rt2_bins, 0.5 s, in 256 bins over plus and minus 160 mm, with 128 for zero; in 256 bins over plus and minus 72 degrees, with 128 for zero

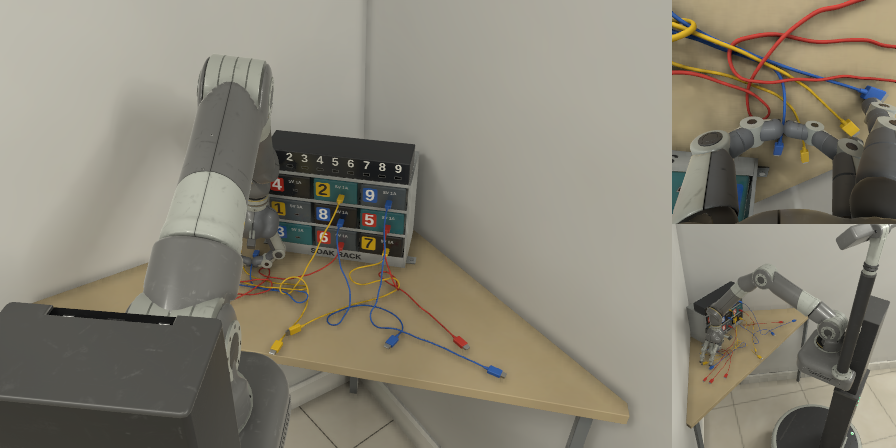R 696 97 11, 2 12 -99, -12 99 12, 0, tips 0 -13 158, 30 104 171, 0 9 160, -30 104 172. Base. Camera -419 -239 955, 80 10 -59, 12 -99 -1

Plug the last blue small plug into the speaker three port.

0 128 128 128 128 128 128 229 128 126 128 128 138 120 128 131 128 128 137 121 128 128 128
